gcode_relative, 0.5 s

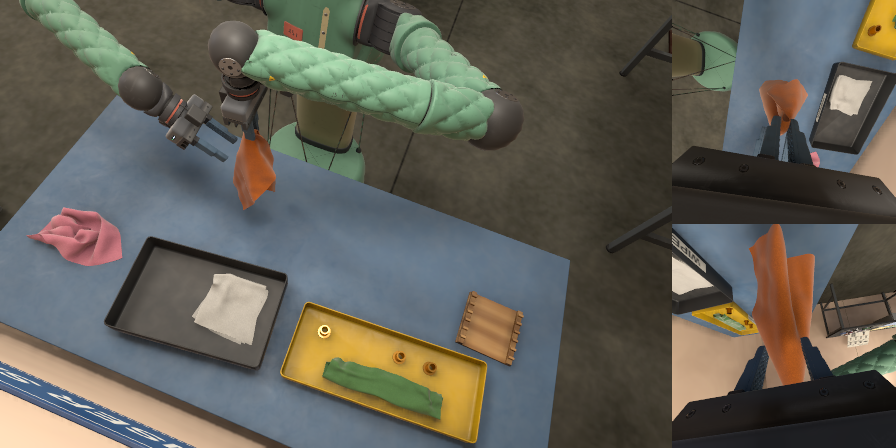R 655 0 277, -4 83 -56, -100 -8 -4, 46. L 653 70 371, -1 4 -100, 100 7 -1, 11. Base. Camera 1149 373 1089, -45 -8 -89, -35 93 9

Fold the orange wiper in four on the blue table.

T1 G91 G1 X-0.5 Y-60.4 Z-9.2
T2 G91 G1 X-0.4 Y-0.9 Z0.3 A0.0 B0.0 C0.0 S6.3
